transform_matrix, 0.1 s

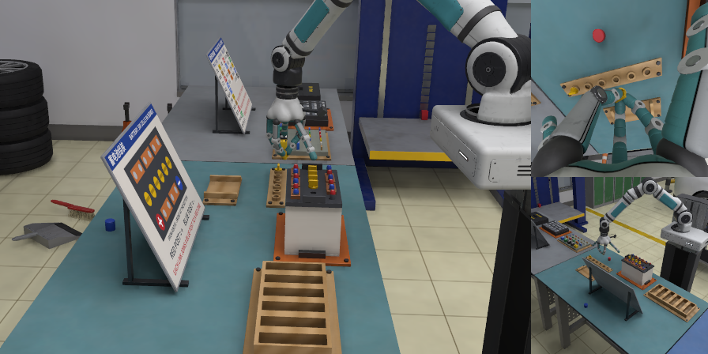R 462 -427 126, 0 -1 -100, 96 27 0, 4, tips 0 -6 145, 113 -37 129, 7 11 146, -6 10 146, -113 -37 129. Base. Camera 587 1311 684, -4 -94 -34, -100 4 1
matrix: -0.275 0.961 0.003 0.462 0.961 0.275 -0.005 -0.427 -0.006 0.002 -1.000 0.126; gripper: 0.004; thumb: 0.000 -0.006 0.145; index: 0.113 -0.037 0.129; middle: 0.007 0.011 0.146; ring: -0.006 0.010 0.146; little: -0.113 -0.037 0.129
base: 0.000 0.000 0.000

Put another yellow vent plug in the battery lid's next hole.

matrix: -0.453 0.891 0.002 0.457 0.891 0.453 0.005 -0.374 0.003 0.004 -1.000 0.154; gripper: 0.000; thumb: 0.000 0.011 0.133; index: 0.113 -0.036 0.129; middle: -0.001 -0.001 0.138; ring: 0.000 -0.001 0.138; little: -0.113 -0.036 0.129
